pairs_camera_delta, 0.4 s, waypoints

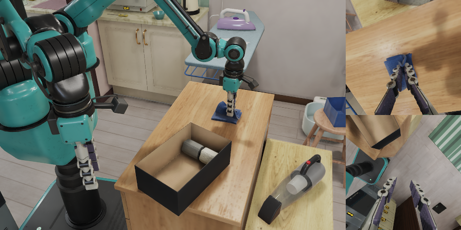R -167 117 642, 4 82 58, 13 57 -81, 40. L 222 -17 1188, 6 79 61, -44 57 -69, 6. Camera 715, -4 -82 -57

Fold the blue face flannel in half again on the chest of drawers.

R: position x=+0 y=+1 z=+0 | L: position x=-5 y=+6 z=-7 rotation rx=+24.3 ry=+4.9 rz=-11.2 grip=-1
